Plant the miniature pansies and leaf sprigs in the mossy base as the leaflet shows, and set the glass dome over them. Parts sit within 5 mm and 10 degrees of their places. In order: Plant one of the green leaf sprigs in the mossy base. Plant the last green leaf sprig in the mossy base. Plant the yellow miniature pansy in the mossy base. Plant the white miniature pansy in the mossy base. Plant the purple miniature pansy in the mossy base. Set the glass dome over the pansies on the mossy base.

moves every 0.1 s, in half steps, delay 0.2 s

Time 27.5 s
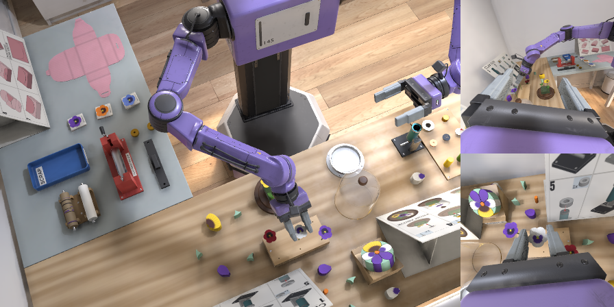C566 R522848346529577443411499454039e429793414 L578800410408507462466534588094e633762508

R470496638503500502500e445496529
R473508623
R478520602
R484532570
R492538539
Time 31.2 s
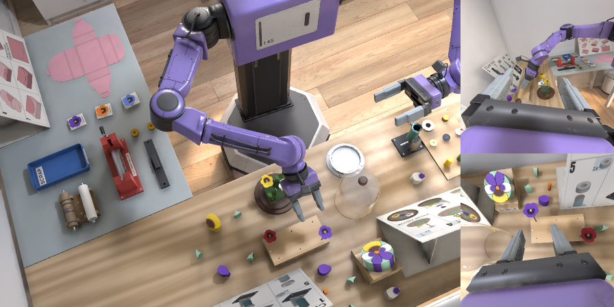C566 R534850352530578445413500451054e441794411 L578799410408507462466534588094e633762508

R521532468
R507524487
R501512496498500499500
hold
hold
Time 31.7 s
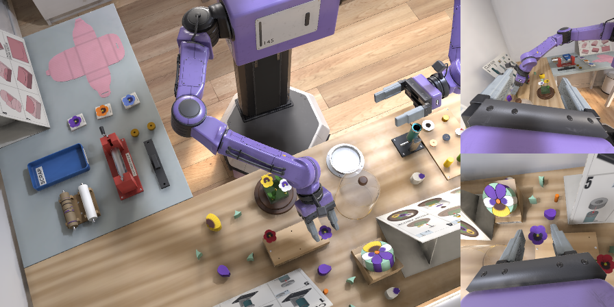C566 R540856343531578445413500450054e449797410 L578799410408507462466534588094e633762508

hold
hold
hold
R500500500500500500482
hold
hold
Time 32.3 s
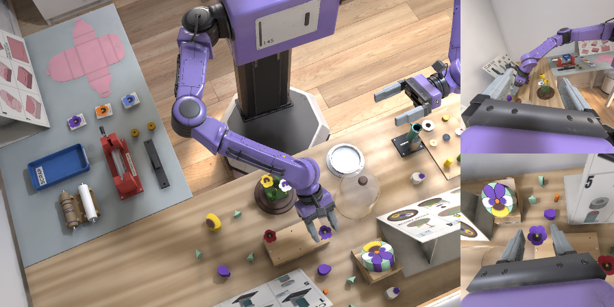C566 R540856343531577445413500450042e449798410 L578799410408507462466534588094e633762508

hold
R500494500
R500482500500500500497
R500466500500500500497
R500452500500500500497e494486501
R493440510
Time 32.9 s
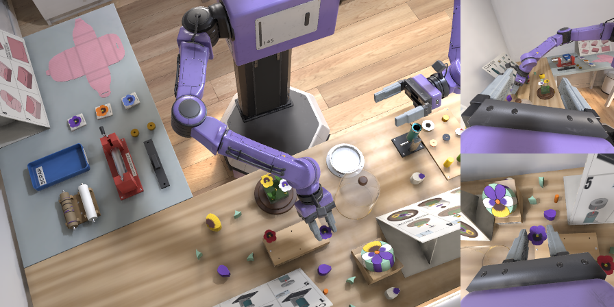C566 R540854343531578445413500450038e449797410 L578799410408507462466534588094e633762508

R480432525500500500497
R462428546498500499497
R443424570498500499497
R427424588498500499497
R417428598
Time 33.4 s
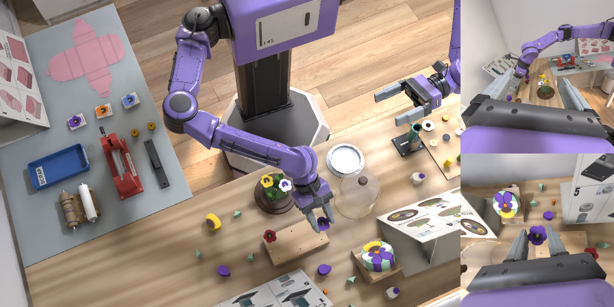C566 R536841349532577444413500450038e441791411 L578800410408507462466534588094e633762508

R414434603500500500497
R411440606500500500497
R411446606500500500497
R413456605500500500497
R423474593502500501497
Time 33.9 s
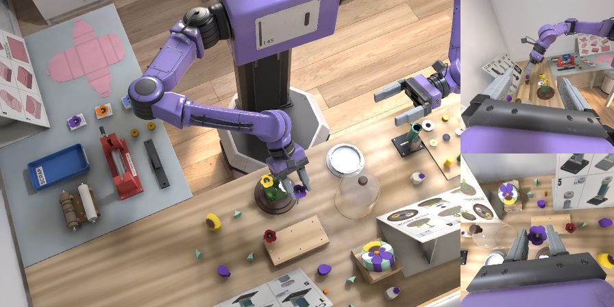C566 R519827369533576443413500450038e419785420 L578799410408507462466534588094e633762508

R441496571502500501497
R463530545
R482568522502500501497
R494596508502500501497
R498608503502500501497
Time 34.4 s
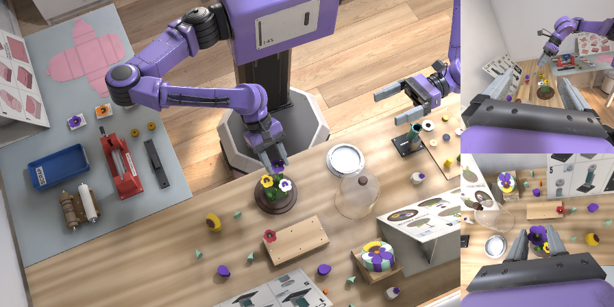C566 R507827382532576443413500450038e407786429 L578799410408507462466534588094e633762508

R499596502500500500497e503536492
R499572502500500500497
R500548503500500500497
R499532502500500500497
R499524502500500500497
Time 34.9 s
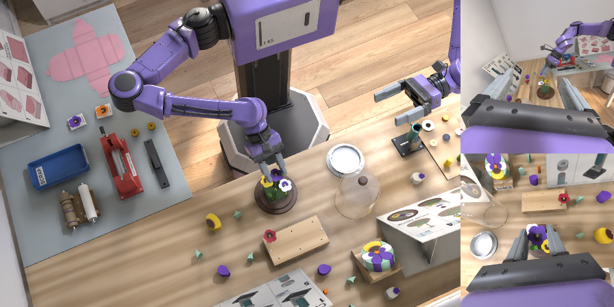C566 R507845383532576444413500450038e407792428 L578799410408507462466534588094e633762508

R500514500500500500497
R500506500
hold
R500500500500500500497
R500500500500500500497
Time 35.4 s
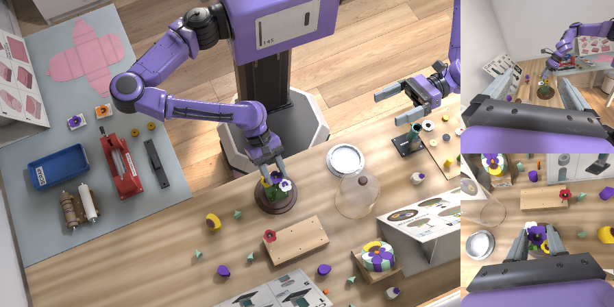C566 R507848383532576444413500450038e408793427 L578799410408507462466534588094e633762508

R500500500500500500497
R498506499500500500497
R500514497500500500497
R498520496
R496522495
R498516496
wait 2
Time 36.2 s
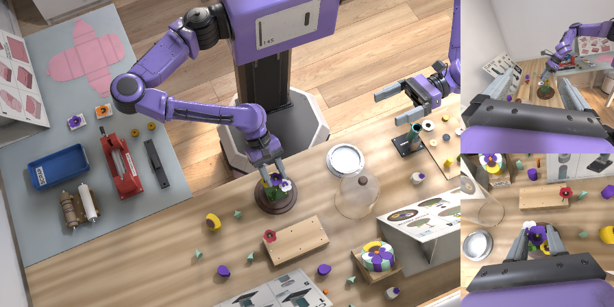C566 R507851382532576444413500450039e408794427 L578799410408507462466534588094e633762508

R500500500499500502497
R498500499500500500497
R498500499500500500497
R498500499500500500497
hold
R499500502499500502497
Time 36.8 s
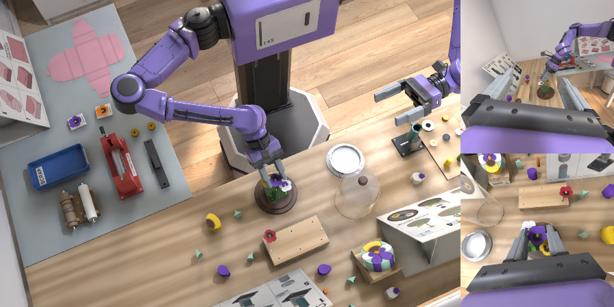C566 R507852382533576444413500450038e408795427 L578799410408507462466534588094e633762508

hold
hold
hold
R498500499500500500519
hold
hold
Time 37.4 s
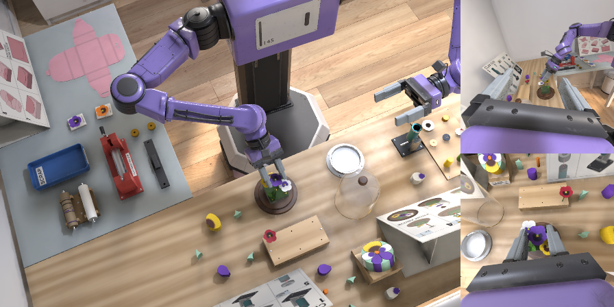C566 R507852382533576444413500450038e408794427 L578799410408507462466534588094e633762508

R500500500
R502496501
R502478501
R506454499
R523430499500498500500
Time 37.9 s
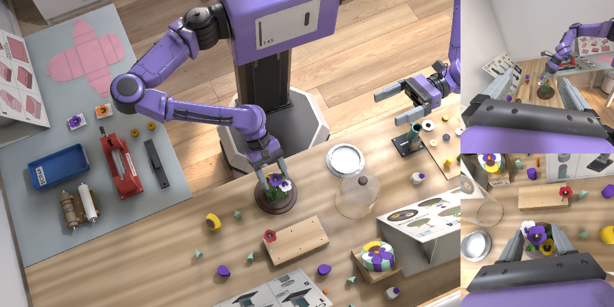C566 R507851382532576444413500450057e408794427 L578799410408507462466534588094e633762508

R547420499500496500500
R582430500502488501500
R608446501502482501500
R626462499502478501500
R633468500502478501500e607480447
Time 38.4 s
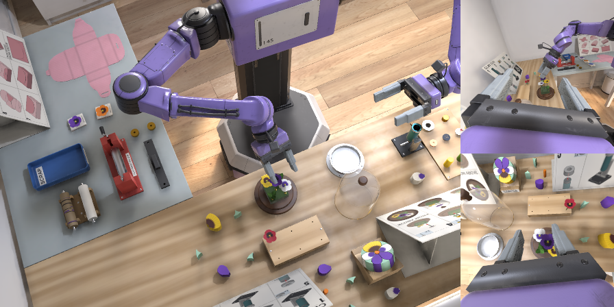C566 R517838382535576446416500446057e415788422 L578799410408507462466534588094e633762508

R636470502502478501500e613484453
R636472502502478501500e617486461
R634474502502480501500e614492468
R629474502500480500500e610490478
R609478502501484498500e592496485
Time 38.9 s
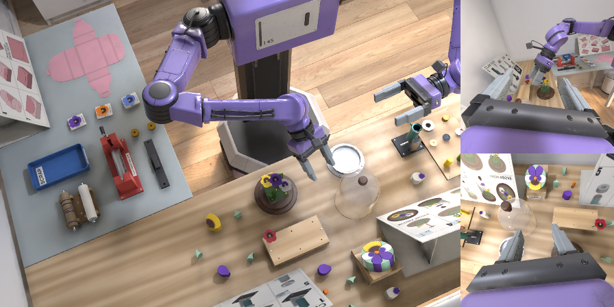C566 R544832382541578452425499434057e438784413 L578799410408507462466534588094e633762508

R586482500501486498500
R550490499
R523496499
R506498499498498499500
hold
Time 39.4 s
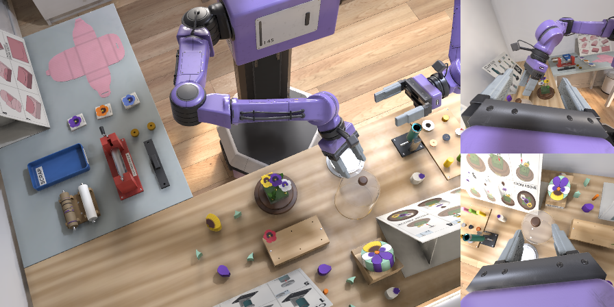C566 R561829382545578457431500428057e452783411 L578799410408507462466534588094e633762508

hold
hold
hold
R515512489500500500493
R528526478
R539548469
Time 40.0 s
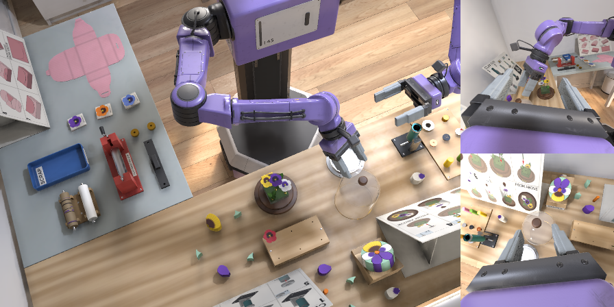C566 R561829382545578457431500427050e452783411 L578799410408507462466534588094e633762508

R539562466
R531562473
R521552481
R510530490
hold
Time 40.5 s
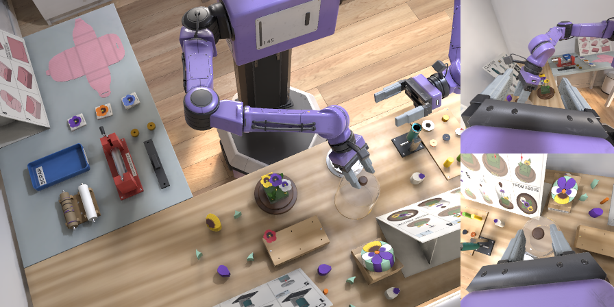C566 R568839376545578457431500427050e460789410 L578800410408507462466534588094e633762508

hold
R500502500
hold
hold
hold
R500500500500500500465
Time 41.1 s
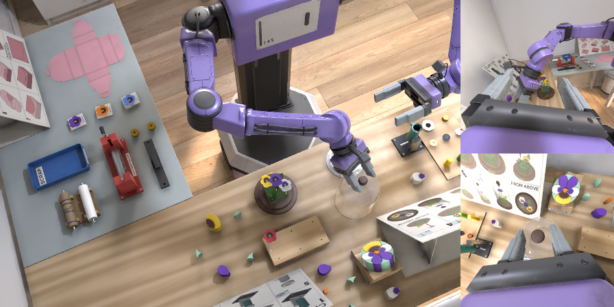C566 R569841375545578457431500427050e460790410 L578799410408507462466534588094e633762508

hold
hold
hold
R499498502
R500486500
R500468500
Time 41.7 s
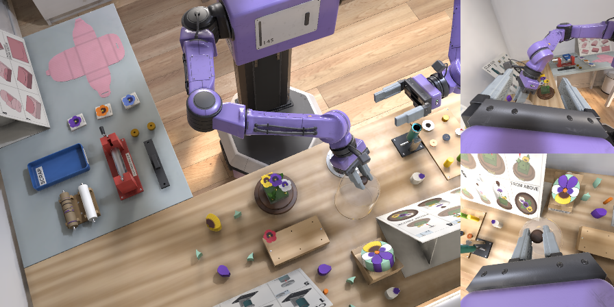C566 R568841375546578457431500427025e460790410 L578799410408507462466534588094e633762508

R500442500
R496420502
R477402505498504499500
R453396508498508499500
R424398510498512499500
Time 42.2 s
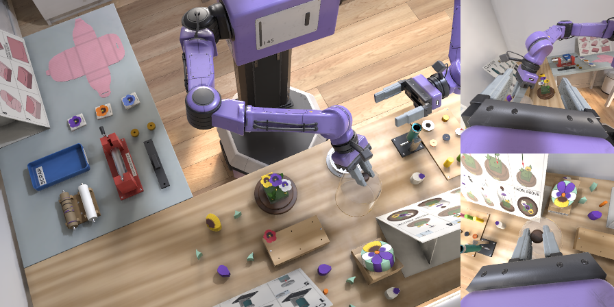C566 R568831376545578457431500428025e460785411 L578799410408507462466534588094e633762508

R403402512500514500500
R390410512500518500500
R383416512500518500500
R377424513500520500500
R373432515500520500500
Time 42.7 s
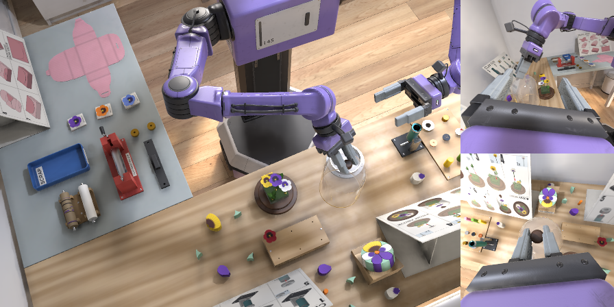C566 R550812377541578452424499435025e444775414 L578799410408507462466534588094e633762508

R368444516500522500500
R362456517500522500500
R361472516501524498500e395514547
R365486516501522498500
R389508514500518500500
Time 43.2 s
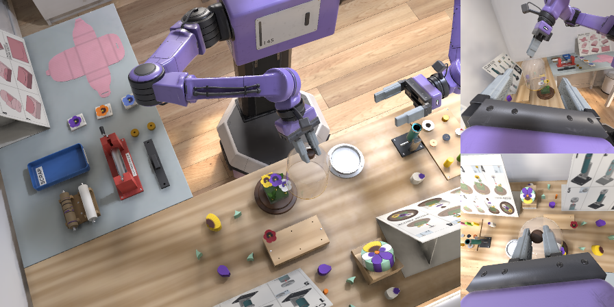C566 R524801380534578447416499446025e423772422 L578799410408507462466534588094e633762508

R420522509500512500500
R455526507
R480516503
hold
hold
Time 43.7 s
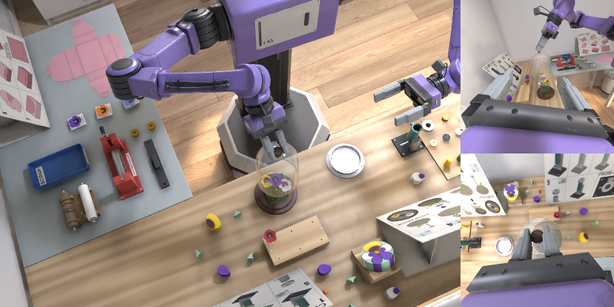C566 R508804382529578444411500453025e411777428 L578799410408507462466534588094e633762508

hold
R499520502
R497542500
R498570499
R498584499502500501500
R499596502502500501500
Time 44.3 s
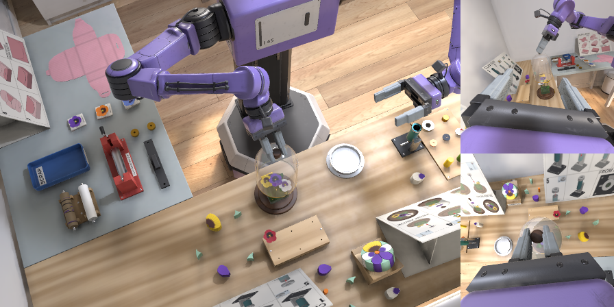C566 R508808382529578444411500454025e410779428 L578799410408507462466534588094e633762508

R499596502
R499594504
R499586504
R499568504
R499550502
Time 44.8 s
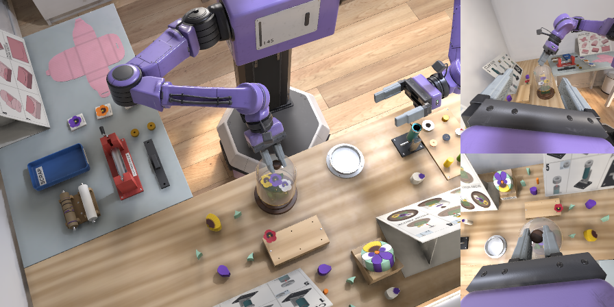C566 R507827382529578444411500454025e409785427 L578799410408507462466534588094e633762508

R499534502
R499526502
R500516503
hold
hold
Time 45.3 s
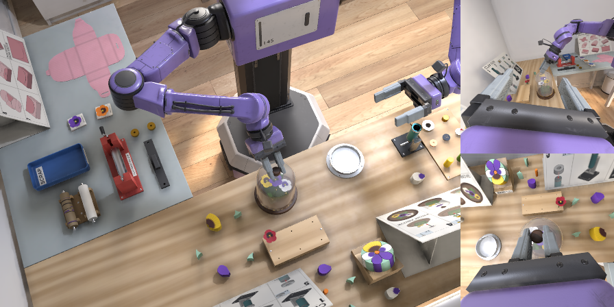C566 R507837382529578445411500454025e409788427 L578799410408507462466534588094e633762508

R499498502
hold
hold
R500500500500500500535
hold
hold
